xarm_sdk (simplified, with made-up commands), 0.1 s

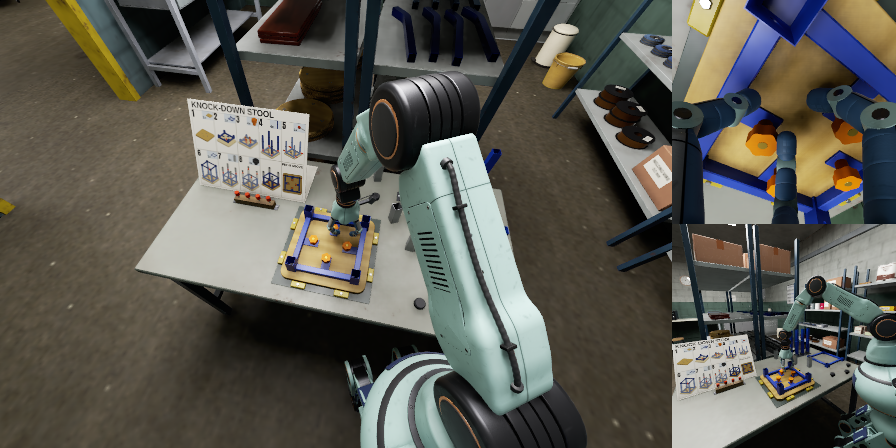R 482 69 58, -1 1 -100, -94 34 1, 40, tips 0 -29 146, 26 14 146, -20 15 145. Base. Camera 42 195 783, 54 -12 -84, -21 -98 0
arm.set_servo_cartesian([482.3, 69.3, 57.5, 179.4, 0.1, -109.8])
arm.set_gripper_position(239)
arm.move_thumb(0.0, -29.4, 146.2)
arm.move_index(25.6, 14.4, 146.2)
arm.move_middle(-20.5, 14.6, 145.2)
base.move(0.0, 0.0, 0.0)

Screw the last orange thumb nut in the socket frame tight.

arm.set_servo_cartesian([481.3, 78.7, 57.5, 179.4, 0.0, -109.8])
arm.set_gripper_position(270)
arm.move_thumb(0.0, -29.7, 146.5)
arm.move_index(26.3, 14.9, 146.3)
arm.move_middle(-27.5, 18.7, 147.2)
